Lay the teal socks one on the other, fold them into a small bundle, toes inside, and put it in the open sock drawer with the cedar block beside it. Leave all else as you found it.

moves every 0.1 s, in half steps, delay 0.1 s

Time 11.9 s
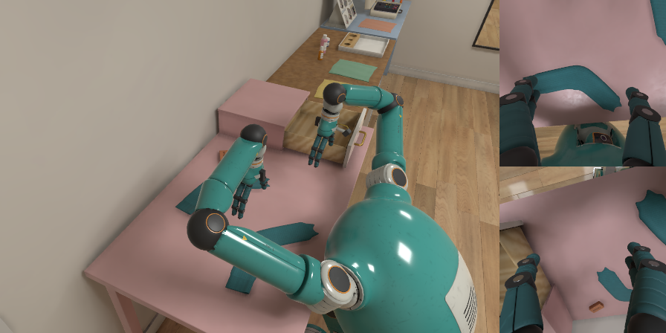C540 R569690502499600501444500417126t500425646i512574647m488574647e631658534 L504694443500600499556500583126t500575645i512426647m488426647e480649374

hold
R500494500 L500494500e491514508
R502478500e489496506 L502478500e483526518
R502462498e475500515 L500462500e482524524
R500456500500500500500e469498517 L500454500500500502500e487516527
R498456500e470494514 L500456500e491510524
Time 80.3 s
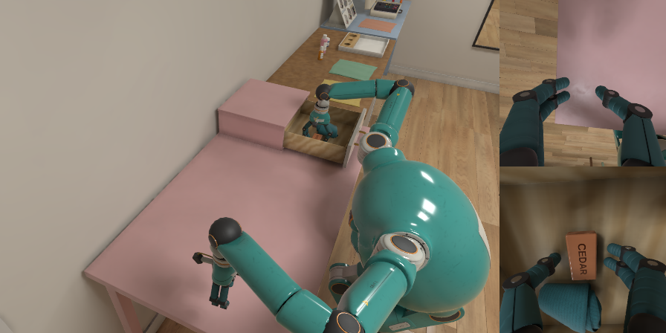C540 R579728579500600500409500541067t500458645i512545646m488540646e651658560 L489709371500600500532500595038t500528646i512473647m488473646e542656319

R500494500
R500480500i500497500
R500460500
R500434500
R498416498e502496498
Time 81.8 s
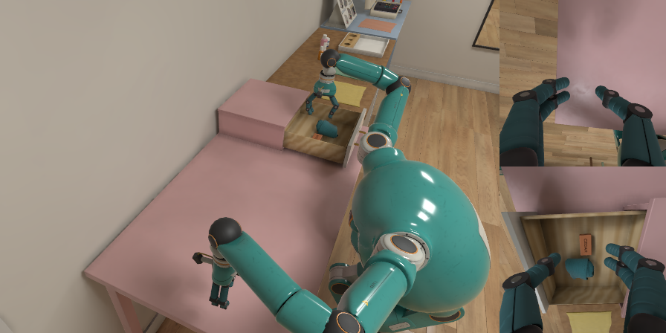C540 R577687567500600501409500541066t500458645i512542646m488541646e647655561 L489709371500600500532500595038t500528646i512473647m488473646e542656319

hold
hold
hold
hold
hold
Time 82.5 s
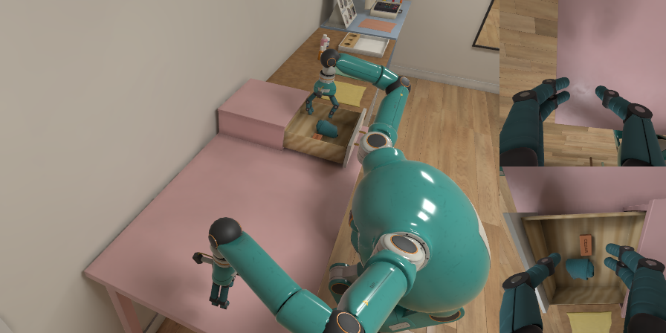C540 R577687567500600500409500541066t500458645i512542646m488541646e647655561 L489709371500600500532500595038t500528646i512473647m488473646e542656319

done
